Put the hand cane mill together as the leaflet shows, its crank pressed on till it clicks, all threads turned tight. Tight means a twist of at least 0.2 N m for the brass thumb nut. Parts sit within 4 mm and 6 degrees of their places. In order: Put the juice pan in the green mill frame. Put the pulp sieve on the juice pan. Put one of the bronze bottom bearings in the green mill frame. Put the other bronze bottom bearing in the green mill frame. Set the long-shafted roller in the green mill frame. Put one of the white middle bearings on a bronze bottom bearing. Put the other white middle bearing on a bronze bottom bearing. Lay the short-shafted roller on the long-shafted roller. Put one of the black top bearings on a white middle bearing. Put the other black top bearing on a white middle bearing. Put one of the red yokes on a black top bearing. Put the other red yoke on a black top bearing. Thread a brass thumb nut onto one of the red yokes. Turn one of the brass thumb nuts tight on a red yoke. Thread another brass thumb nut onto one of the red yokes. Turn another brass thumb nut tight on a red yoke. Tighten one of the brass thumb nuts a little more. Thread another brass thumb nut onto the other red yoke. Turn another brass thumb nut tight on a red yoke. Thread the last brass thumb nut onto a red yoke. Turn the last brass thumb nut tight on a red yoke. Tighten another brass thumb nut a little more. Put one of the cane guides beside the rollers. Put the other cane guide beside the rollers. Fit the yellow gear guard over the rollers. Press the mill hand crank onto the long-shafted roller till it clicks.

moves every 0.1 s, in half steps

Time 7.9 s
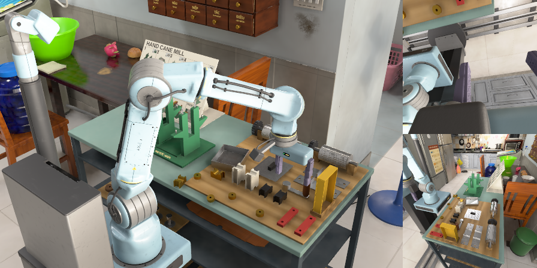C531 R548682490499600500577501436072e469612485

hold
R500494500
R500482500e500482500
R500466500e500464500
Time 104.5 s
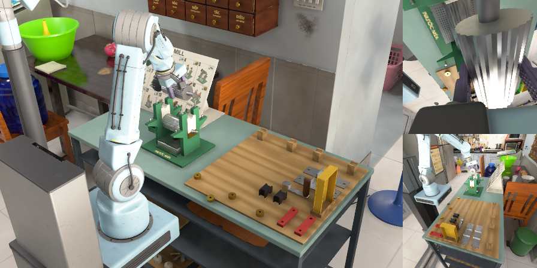C531 R471686611518597518563474574056e456595530

R485536504
R498512502
R498496498
hold
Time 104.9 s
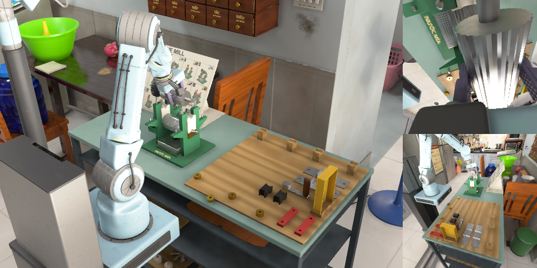C531 R470690611518597518563474573056e457596533

hold
R500506502506500501500
R498522502
R498532500508502503500
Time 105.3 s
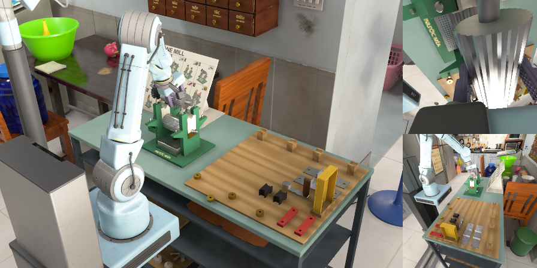C531 R470694612517596520563474573056e458597534

R498532500509502506500
R500520498
R500510498
R500502498
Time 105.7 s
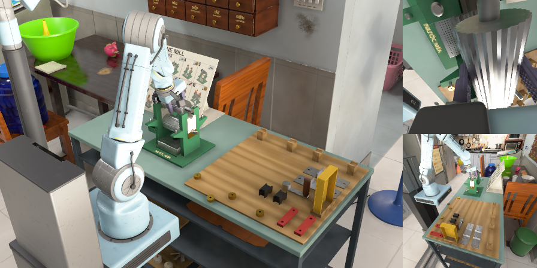C531 R470700612515596523564473572056e460598537

R503498496
R503498496500500498500
R503500496497500493500
R502510498495502493500
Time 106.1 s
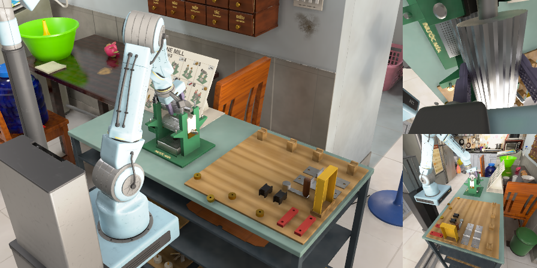C531 R470701612517596521563473573055e460599538

R502518498497502495500
R501526496
R501530494
R503530494
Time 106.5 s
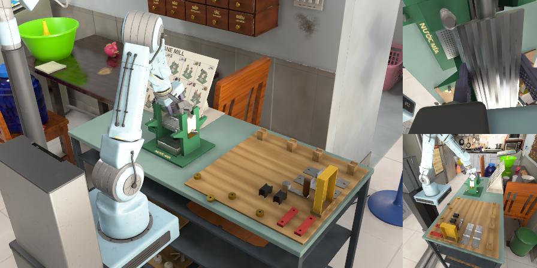C531 R469702612520595523561470574056e460599540

R503532494
R503526494493506505500
hold
hold
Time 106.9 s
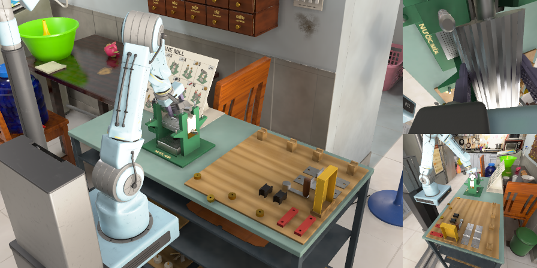C531 R469703612520595523561470573056e459599540

R503510494
R503496494495504503500
R501482494
R501470496500502500500
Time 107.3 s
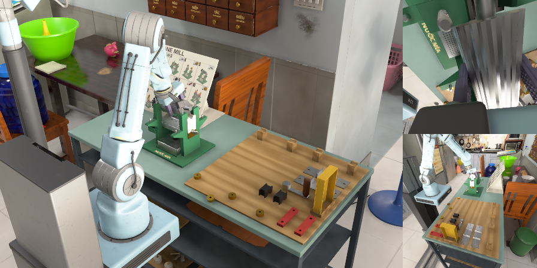C531 R469702612518596520562473574056e460599540

R502460498
R502458498505500497500
R502458498
R502460498
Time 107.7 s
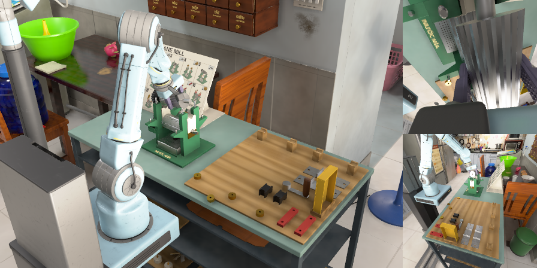C531 R469694612519596521561472574056e458597536

R502464498500502500500
R501470496499504504500
R501480496
hold
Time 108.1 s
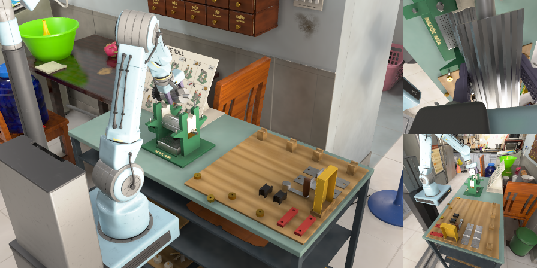C531 R470690612517597519563474573056e457596533

hold
hold
R500498500507498505500
R498502502514496512500
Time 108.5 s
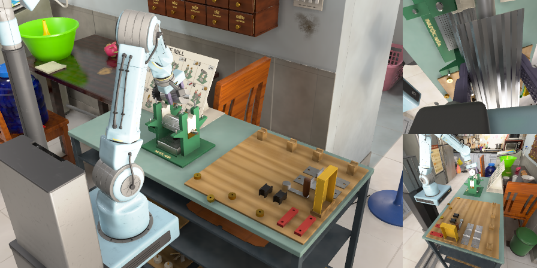C531 R470691612514597522563474573056e457596533

R495504503521492522500e528500480
R493508503522490524500
R500520502521496520500
R498532502516498515500
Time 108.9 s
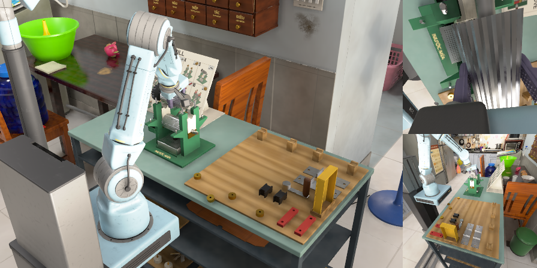C531 R469695613498594535564474572056e465597530

R496530501511498508500
R498518500506500503500
R499506496504500501500
R503502496
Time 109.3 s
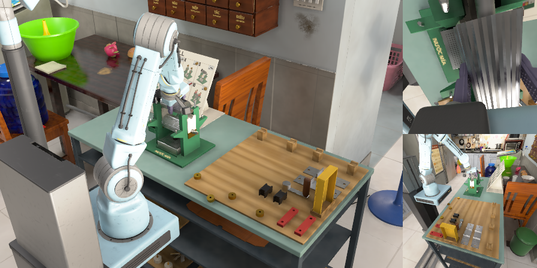C531 R469700612495593537564474572056e469599532

R504500499500500498500
R500500500499500494500
R498508500499500494500
R498516498501500494500
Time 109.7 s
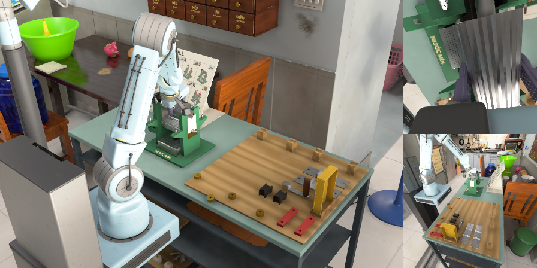C531 R469703612498594535563474573056e468599534

R500520498
R498518500
R498508498502500500500
hold
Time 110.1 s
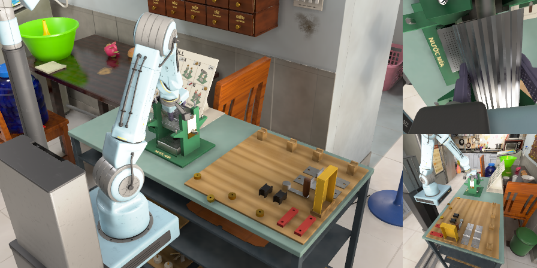C531 R469707612498593536563473572056e468600537

R500496498
hold
hold
R498502500498500498510
R498502500498500498506
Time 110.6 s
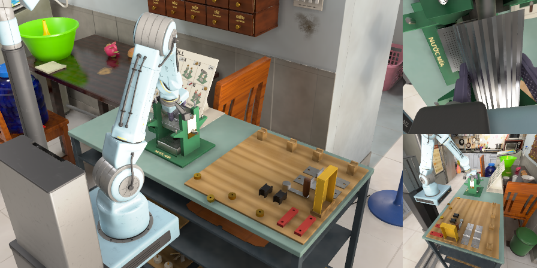C531 R469707612499594535563473573061e468600538

hold
R502500498500500500500
R502496498
R500480498
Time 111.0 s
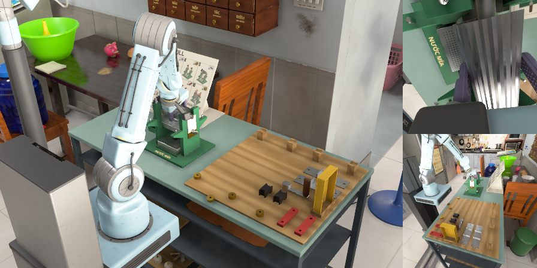C531 R469707612499594535563473573062e467600538

R498456498
R500432498
R508418499500504498500
R531422485493518495500
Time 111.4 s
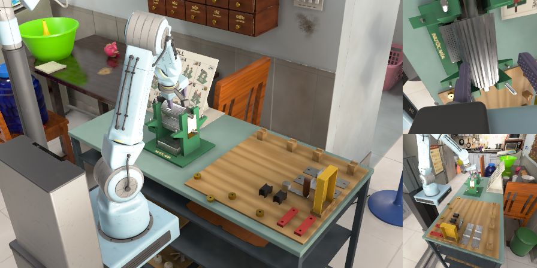C531 R470692611501594534565473571062e464596529

R553436464487532494500
R573458449483540493500
R587478441481542493500
R589498440479542494500
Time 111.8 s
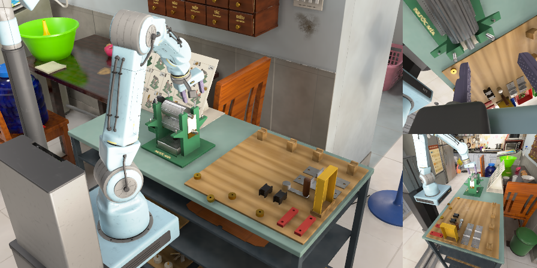C531 R483684602512597522580477555062e456593523

R587516437479542494500
R585532439478542496500
R579540440478542498500
R576546444478542500500
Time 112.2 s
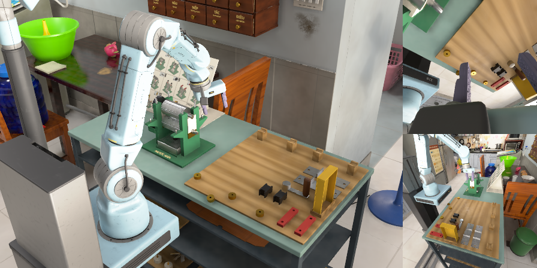C531 R503690587518598499595483527062e462595525

R574550445477542502500
R570552447479542503500e563530524
R568556446479542503500
R570560447481542507500
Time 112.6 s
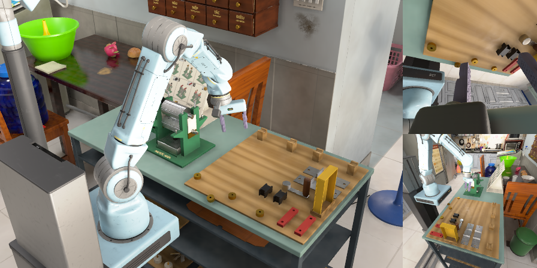C531 R518702575512597479599488499062e475601531

R569562449480542509500
R567560448482542509500
R565558450482542509500
R563554450484540512500
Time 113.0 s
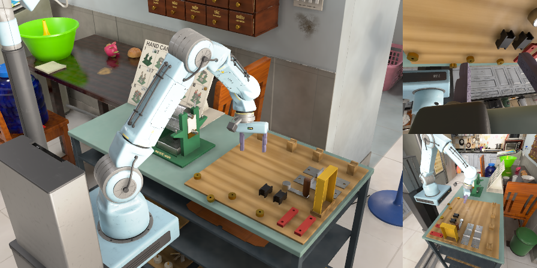C531 R532714564495593465595493469062e491612536

R563554450486542514500
R563550450486542514500
R565546452488540514500
R555536460492532513500
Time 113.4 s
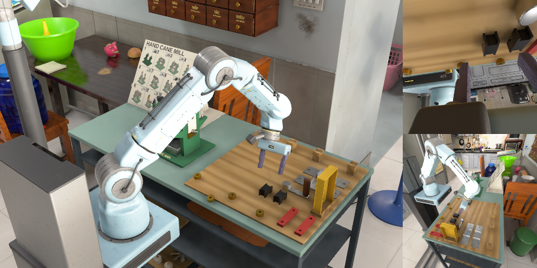C531 R546725554474588461581498442062e507625537

R542522468494524511500
R521510483
hold
R500500500500500500500
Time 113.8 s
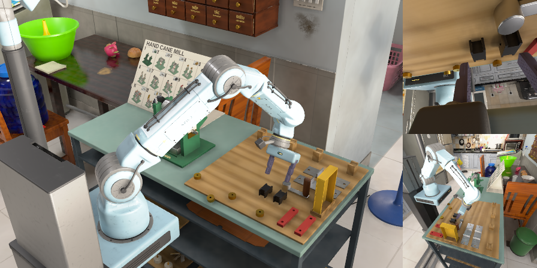C531 R550727550468586461577500436062e513631536

hold
hold
R500500502500500500472
hold
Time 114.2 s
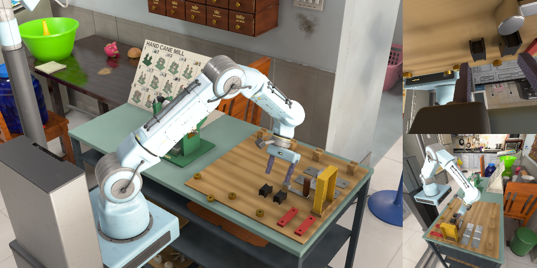C531 R550727551467586461577500436058e513632536

R500500500
hold
hold
hold
R498502500
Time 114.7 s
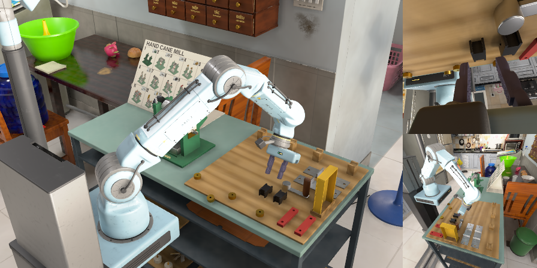C531 R550727550467586461577500436034e513632536

R493516495
R488530488
R488534484
R490530486e510508491
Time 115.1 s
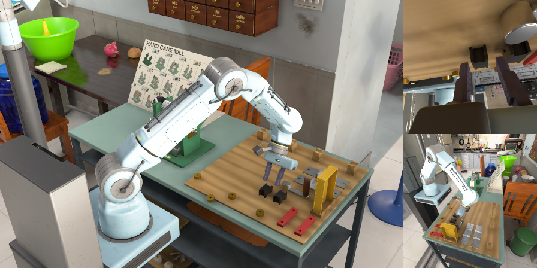C531 R548733548467586461577500436034e514633536

R494522489e510506491
R497514491
R499508494
hold
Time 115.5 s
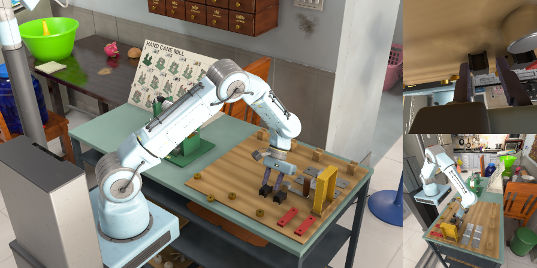C531 R547736546467586461577500436034e516634535

hold
hold
R500498500500500500466
hold
R500500500
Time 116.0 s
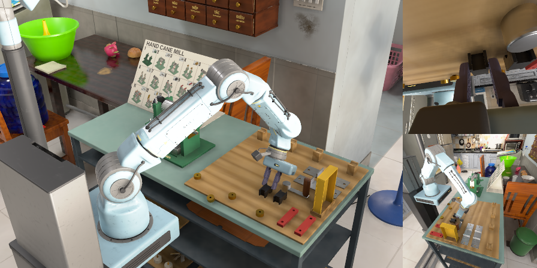C531 R547735546467586461577500436024e516633535

hold
hold
hold
R495490505
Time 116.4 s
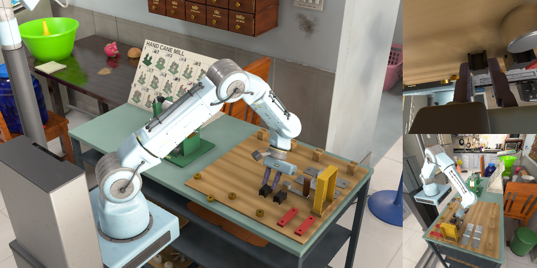C531 R547735546467586461577500436024e516634535

R488474514
R473456528502500502500
R454446545503502505500
R442440559505502507500
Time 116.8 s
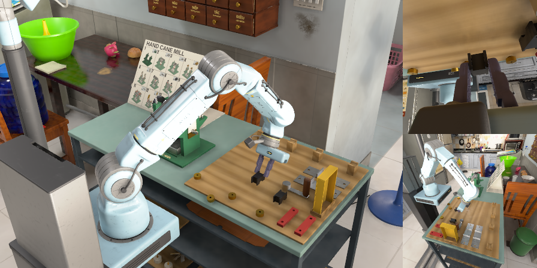C531 R540725554465586463576503435024e510628536

R439436565507500507500
R439434565507500507500
R437434563505500507500
R439436561505500509500
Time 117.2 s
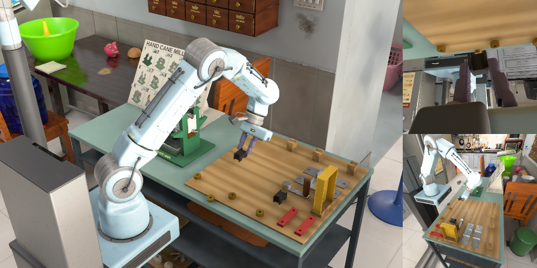C531 R528713566462586466576508435024e501619538

R437434563507500509500
R437434565507500507500
R436436567505500507500
R436440567505500507500e472484510
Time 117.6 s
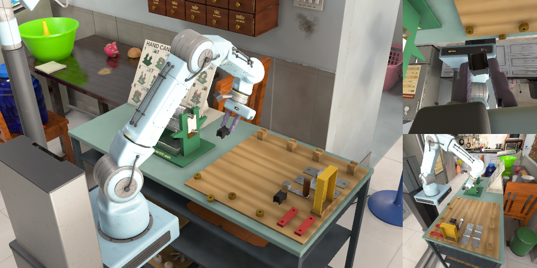C531 R515699580457585470575515436024e492614541

R434442568505502507500e474488510
R434446566507502507500
R432452570507500507500
R427460573507500509500
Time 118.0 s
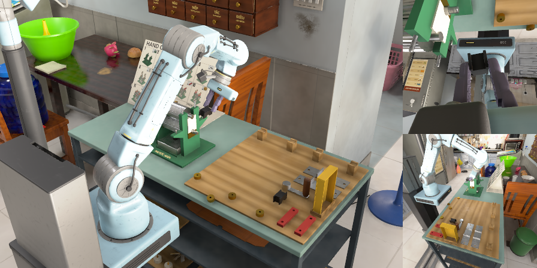C531 R498686598453584475574522436024e486612544

R425472575505500507500
R439492563505500507500
R461516542
R480524521
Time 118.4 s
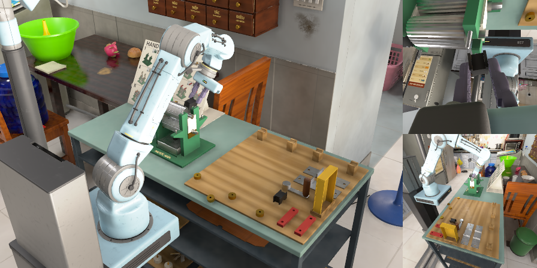C531 R487686609449583477573527437024e484613550

R493512507
hold
hold
hold
R500508502
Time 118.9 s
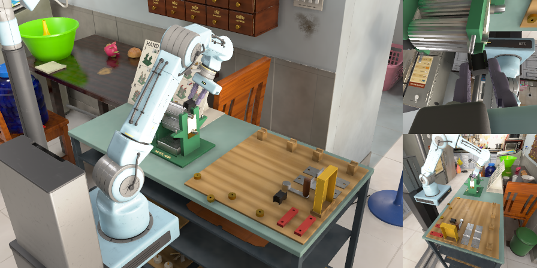C531 R486686610449583477573527437024e484614551

R500518502
R500520502
R500516500
R497510504
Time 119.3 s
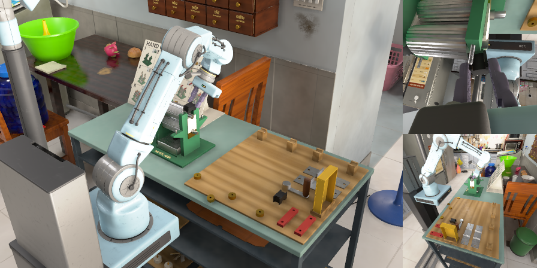C531 R486690610449583477573527437024e484615552

R495506505
R495504505497500495500
R495506503493500491500
R495510503486500484500
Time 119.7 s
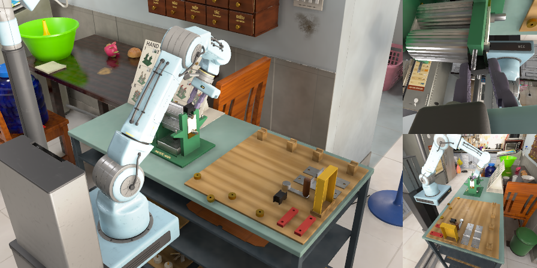C531 R485691611452584475574523436024e483615554

R495514503483500481500
R497516504481500479500
R498516502483500479500
R498508500488500486500
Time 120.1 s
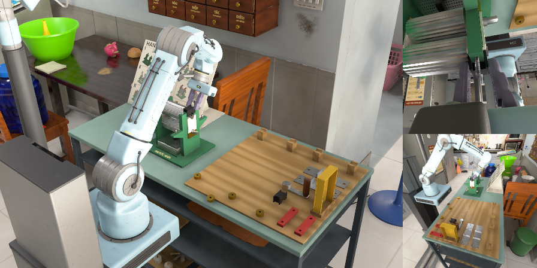C531 R485694611464586464576505435024e479617560

R500502500
hold
hold
R500500500500500500510
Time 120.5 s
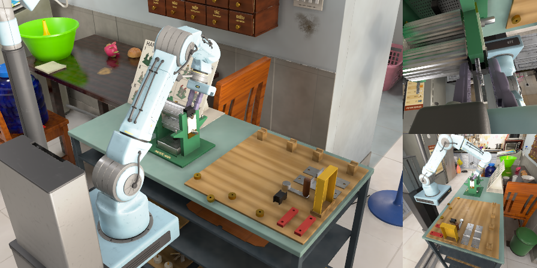C531 R485695611468586461576499435024e478617560

hold
hold
hold
R500498502
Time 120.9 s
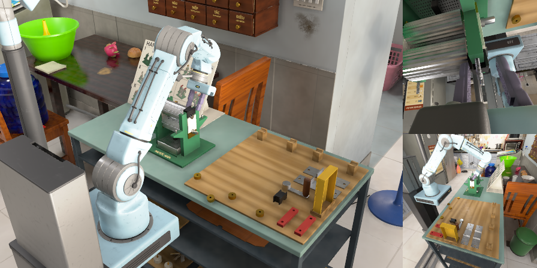C531 R485695611468586461576499435034e478617560

R505484509
R512466514500504500500
R522450500500520500500
R532446479500540500500
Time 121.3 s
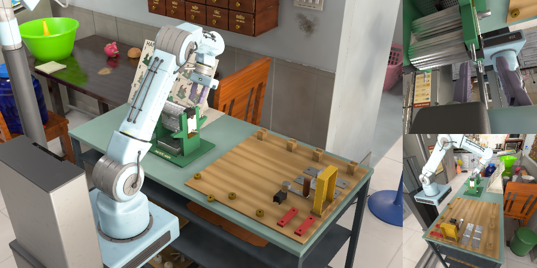C531 R488687612464586465568499427034e478616559

R543468450500558500500
R550498431500570500500
R555518424500574500500
R555526426502572500500
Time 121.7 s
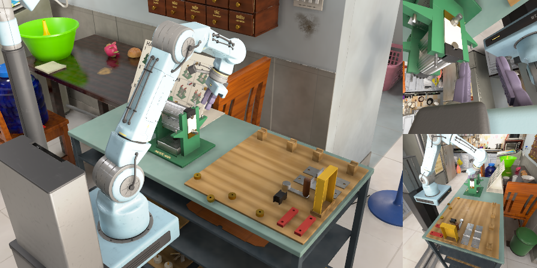C531 R499687597451587488523499403034e480609546

R557532426500574500500
R557532426500572500500
R557534426500574500500
R557536426500574500500
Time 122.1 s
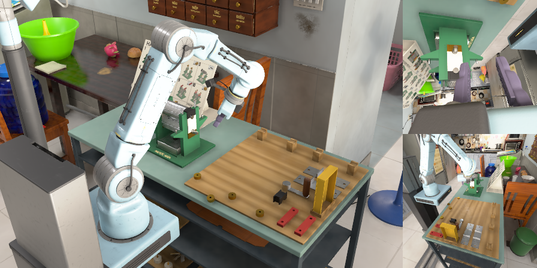C531 R511694581452587516467499405034e480605535

R559538425500574500500
R559538427500572500500
R556540428500572500500
R559542427500574500500
